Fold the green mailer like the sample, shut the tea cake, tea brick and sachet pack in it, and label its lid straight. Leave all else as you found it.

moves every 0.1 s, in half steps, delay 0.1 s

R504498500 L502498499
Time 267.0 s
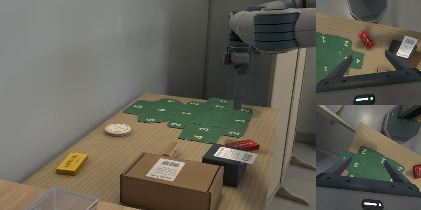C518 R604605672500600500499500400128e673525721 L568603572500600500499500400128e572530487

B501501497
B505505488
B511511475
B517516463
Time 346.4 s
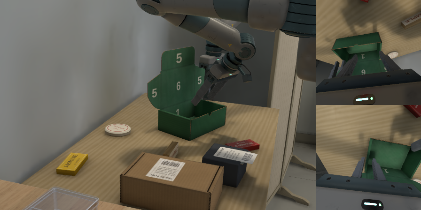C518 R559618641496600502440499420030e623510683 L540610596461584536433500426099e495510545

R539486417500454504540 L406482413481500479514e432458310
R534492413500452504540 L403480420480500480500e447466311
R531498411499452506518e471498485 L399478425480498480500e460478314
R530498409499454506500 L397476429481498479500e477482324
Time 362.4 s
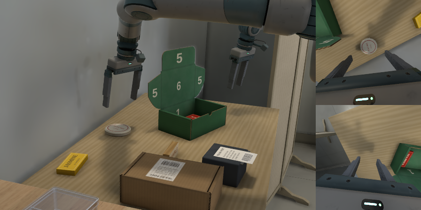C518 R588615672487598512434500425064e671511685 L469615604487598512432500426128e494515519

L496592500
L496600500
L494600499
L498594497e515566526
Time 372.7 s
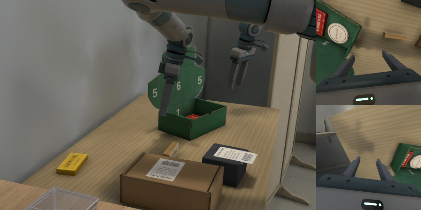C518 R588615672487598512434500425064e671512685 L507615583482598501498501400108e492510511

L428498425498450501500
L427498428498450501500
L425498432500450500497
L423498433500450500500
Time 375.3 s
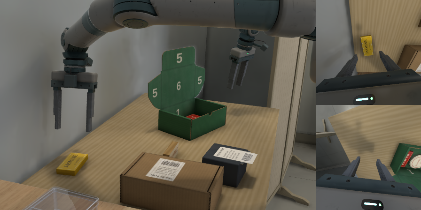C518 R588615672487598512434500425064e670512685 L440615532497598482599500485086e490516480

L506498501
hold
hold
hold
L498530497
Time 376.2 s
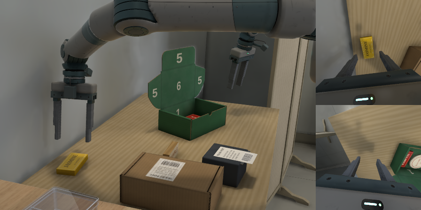C518 R588615672487598512434500425064e670512685 L439628531498598482599500484086e490523484

L500596496
L501576497
L502552499
L502528499
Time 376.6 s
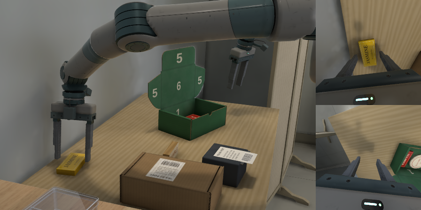C518 R588615672487598512434500425064e670512685 L438641531498598482599500484086e490531487

L503514498
L502504499
hold
hold
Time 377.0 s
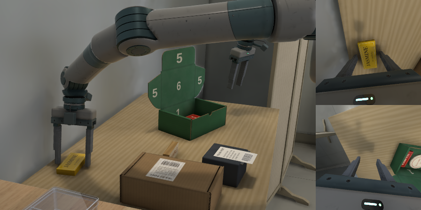C518 R588615672487598512434500425064e671512685 L438644531497598482599500484086e490533488

L503498501500500500497
hold
L502498499500500500497
hold
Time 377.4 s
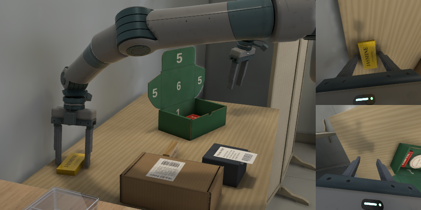C518 R588615672487598512434500425064e671512685 L438644531497598482599500484080e490533488

L502496499500500500497
hold
L503496501500500500497
hold
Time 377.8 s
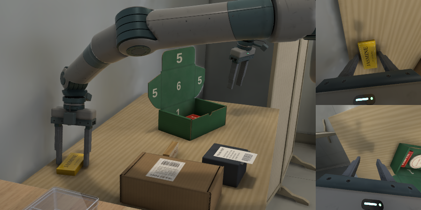C518 R588615672487598512434500425064e671512685 L438644531497598482599500484074e490533488

L503498498500500500497
L503498498
L503498498500500500497
L502498499
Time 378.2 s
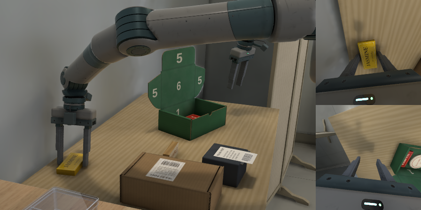C518 R588615672487598512434500425064e670512685 L438644531498598482599500484068e490533488

L502498499501500502497
hold
L502496499500500500497
L502496499
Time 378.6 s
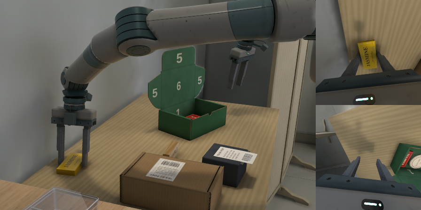C518 R588615672487598512434500425064e670512685 L438644531497598483599500484062e490533488

L502496499500500500497
hold
L502498499500500500497
hold
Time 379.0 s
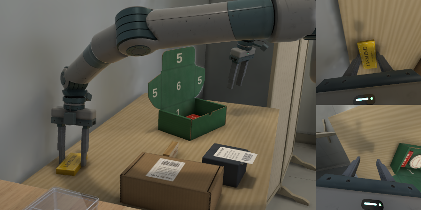C518 R588615672487598512434500425064e670512685 L438644531497598483599500484058e490533488

L502498499500500500497
hold
L504488500500500500497
L504472500e500480500
L502442499500500500497
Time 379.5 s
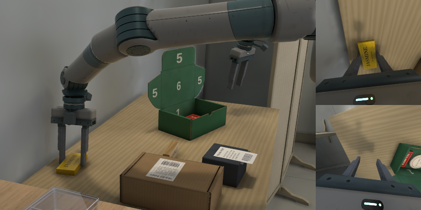C518 R588615672487598512434500425064e670512685 L438643531498598483599500484057e490533488

L502408499
L502382499
L503368498
L503388498
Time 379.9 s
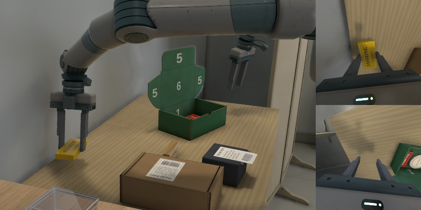C518 R588615672487598512434500425064e670511685 L438626531497598483599500484057e490522483

L503428498
hold
hold
hold
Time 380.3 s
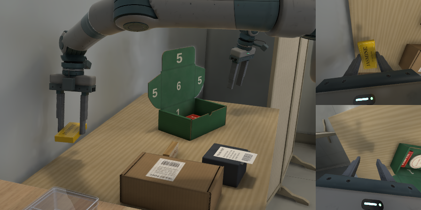C518 R588615672487598512434500425064e670512685 L438617531497598483599500484057e490518480

hold
R491486497496516500500 L515496509500516500500
R481472496493532500500 L529496519500532500500
R470462493493544500500 L541496526500544500500
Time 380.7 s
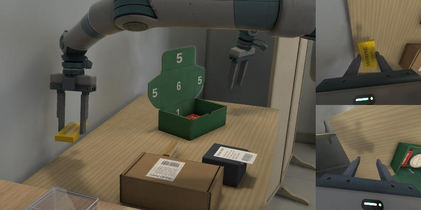C518 R587614672488599511430500428064e670511685 L439617531497598483598500480057e490518480

R467460493493548500500 L545498528500546500500e502484499
R467460493493548500500 L546498530500548500500e501486502
R467460493490548499497 L546496530500548500500
R468460495490548499500 L546496530500548500500
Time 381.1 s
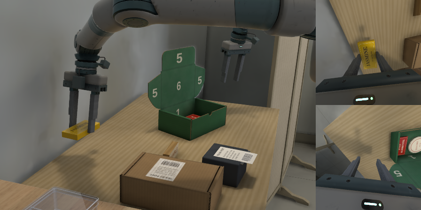C518 R581608671491599510414497449064e665509684 L446617536492598484589500454057e490515479

R467460493490548499500 L546496530500546500500
R467460493491548501500e461480492 L546496530502546499500
R467460493491550501500 L546496530502548499500
R466458491491550501500 L546496530502548499500
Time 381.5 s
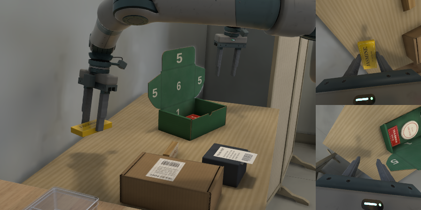C518 R575602670494600506403495476061e659507683 L453617541488598487573500432057e490514478

R467458493490548499497 L546496530500548500500
R467460493490548499500 L547496532500546500500
R467460493492548498497 L547496532500546500500
R466460491493548500500 L547498532500548500500
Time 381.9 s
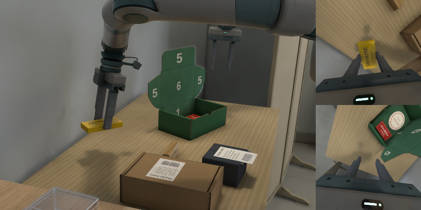C518 R569595669495600502400495504055e654503682 L460617547485598491552500415057e490513478

R464460492493548500497 L546498530500548500500
R466460491491548501500 L547498529500548500500e499492517
R464462492491548501497 L548496531500548500500e499492517
R461470492491548501500 L548496531500548500500
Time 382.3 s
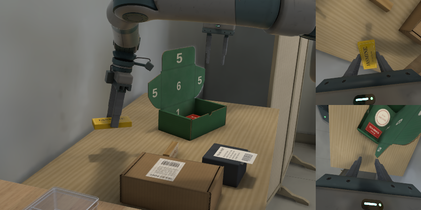C518 R562588668496600498407497535049e648500680 L469617552483598496523500403057e490512479

R457478489490548499497 L547496532500548500500
R453484490490548499500e451496484 L547496532502546499500
R453490490493546500497 L547496532501546497500
R467494493496534500500 L547496532500548500500
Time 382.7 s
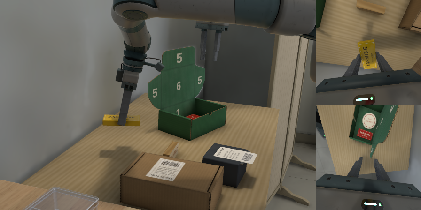C518 R556585666495600494418499557043e643499678 L475616557482598500499500400057e490511481

R484496494498518501497 L548496531500548500500
R496498498 L548496531500548500500
L549496532500548500500
R503498501 L548498531500548500500
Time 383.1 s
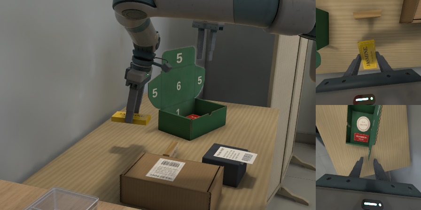C518 R552585665495600494425500566040e639499677 L483616563483598505472500404057e490511483

L547498532500548500500e500496529
L545498533500546500500e500496529
L547498536500546500500e500494533
L559498547500538500500e501496549
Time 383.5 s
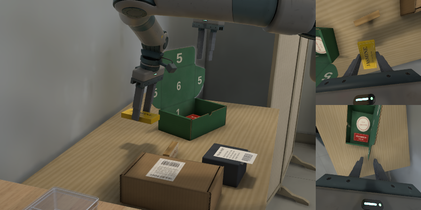C518 R552585666494600494425500566040e639499677 L490616568485598509447500415057e490510486

L570498560500526500500
L583498577500514500500
L591498589
L595500598e517506622
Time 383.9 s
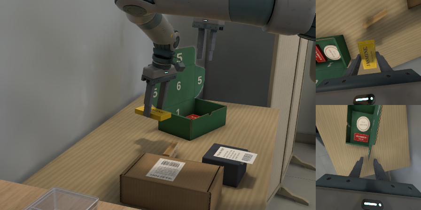C518 R552585666494600494425500566040e639499677 L503616581487598511435500424057e491510501

L594500601e524506625
L594500601e532510630
L594500601e536510622
L594500601e542512620
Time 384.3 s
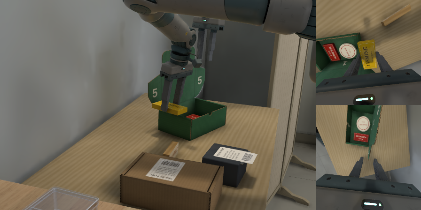C518 R552585666494600494425500566040e640499677 L519616598487598511434499424057e495511522

L590506599e548518619
L571522592
L549548580
L528584554
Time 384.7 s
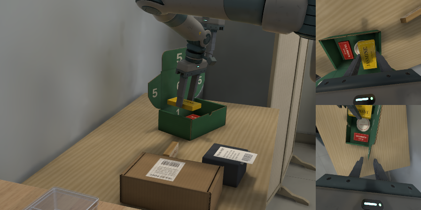C518 R552585666494600494425500566040e640499677 L530619612487599511435499424057e501513537

L512606526
L503594505
L501566497
L501536497503502501500
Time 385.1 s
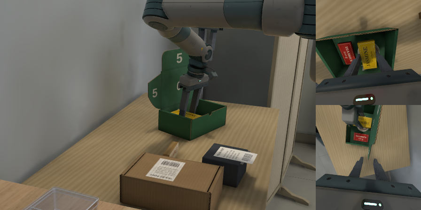C518 R552585666494600494425500566040e640499677 L532635618487599511434500424057e506527545

L501518497503502501509
hold
L499502498500500500500
hold
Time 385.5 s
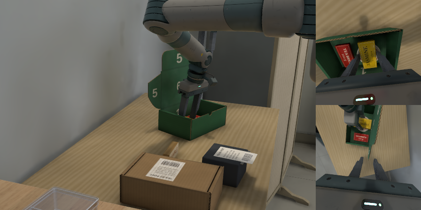C518 R552585666494600494425500566040e640499677 L532638618487598512434500425066e506528545

hold
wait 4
L500498496
hold
hold
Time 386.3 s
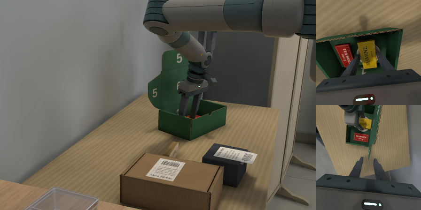C518 R552585666494600494425500566040e640499677 L532638618487598511434500425066e506528545

hold
hold
L506452494
L510408489
L508374478500498500500e485412476
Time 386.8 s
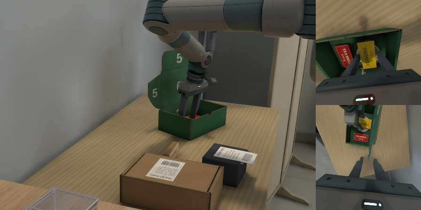C518 R552585666494600494425500566040e640499677 L532637617487598511434500425066e506528545

L504374466500494500500
L497394462500480496500
L489418457500468493497
L482436454499458491500
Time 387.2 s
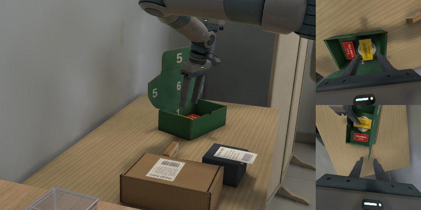C518 R553585666494600494425500566040e640499677 L533617613487598512437500422066e503513540

L477444450499454491497
L474448445499452491500
L473450444501450490497
L473452444501450490500
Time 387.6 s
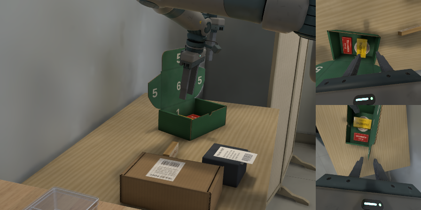C518 R552585666494600494425500566040e640499677 L529606604490599508462503408056e498507528

L473454444501452490497e481474438
L472454446499452491500
L470452450500452493497
L470456457499452491500
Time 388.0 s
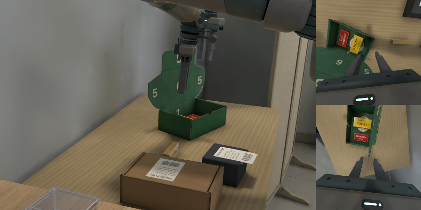C518 R552585666494600494425500566040e640499677 L525599596493600506486505401053e495503520

L469458467499452491497
L465464480499452491500
L461466492502452492497
L459470503502452492500
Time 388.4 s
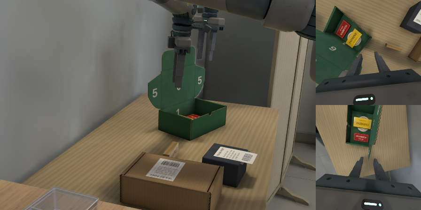C518 R552585666494600494425500566040e640499677 L519592590497600505518505402044e493500510

L457472514502452492497
L452476526499452491500
L452480536499452491500e505500523
L451484546499452491500e507502533
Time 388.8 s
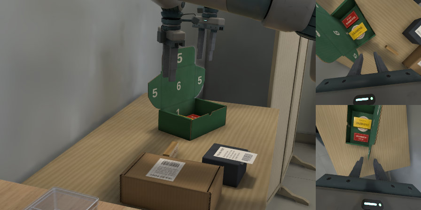C518 R552585666494600494425500566040e639499677 L512588592500600505541504409041e493500509

L449484550502452492500e507504533
L448484553502452492500e508508538
L451486549503454493500
L465490534501468494500
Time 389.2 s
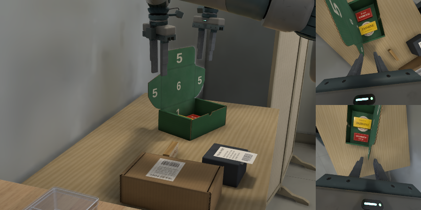C518 R552585666494600494425500566040e640499677 L503586601504600505565501424041e494500514

hold
L496496505500494500500
hold
hold
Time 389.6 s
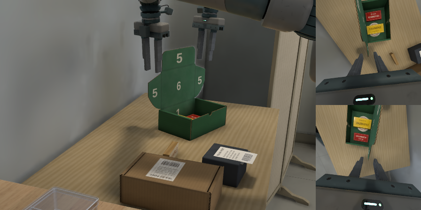C518 R552585666494600494425500566040e640499677 L499585605506600506575499434041e495500517

L501498497
R501510497 L502510499
R500532493500502500500 L502532499
R501552490 L504554500
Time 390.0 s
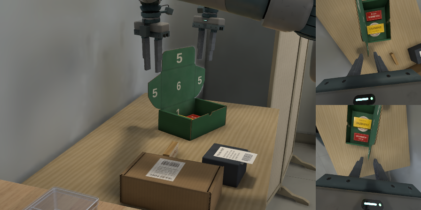C518 R552585666494600494425500566040e640499677 L499585605506600506575500434041e495500517

R499564491 L506566501
R498560494 L504560502
R498546494 L504546502
R500528496 L504526500
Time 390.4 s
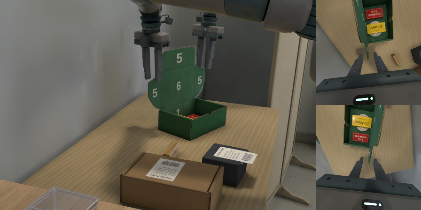C518 R552595665495600493425500567040e638504677 L499595605506600506575499434041e495506518

L504512500
hold
hold
R502498499500500500460 L502498499500502500460
